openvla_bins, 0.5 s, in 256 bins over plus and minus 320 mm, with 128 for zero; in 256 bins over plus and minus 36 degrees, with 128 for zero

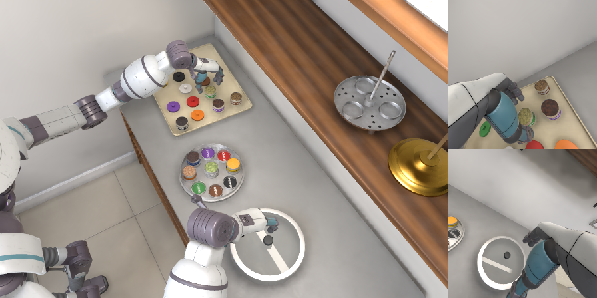R 66 249 1127, 0 54 84, 92 -34 21, 119, tips 21 -14 152, 30 130 154, 6 130 155. L -64 -276 1664, -1 55 83, -80 49 -33, 69, tips 22 -13 153, 30 -102 154, 5 -102 154. Base. Camera 1353, 0 -54 -84

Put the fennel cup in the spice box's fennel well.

128 128 128 128 128 128 255 128 128 128 128 128 128 128 128 128 129 127 139 128 123 119 148 128 128 128 128 128 128 128 128 128 128 128 128
